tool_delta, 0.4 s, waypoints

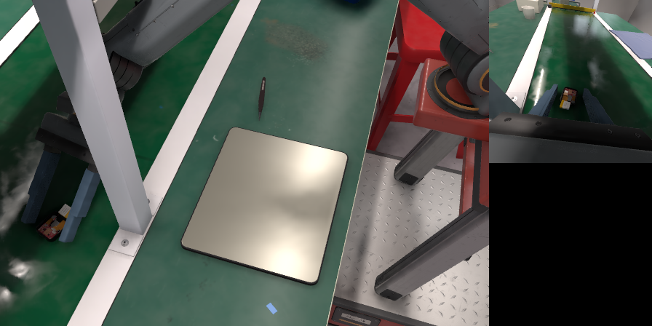R -312 703 415, -37 58 -72, -89 0 45, 65. Camera 716, 0 80 61, 100 0 0

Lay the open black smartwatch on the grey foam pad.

R500499500500500500471
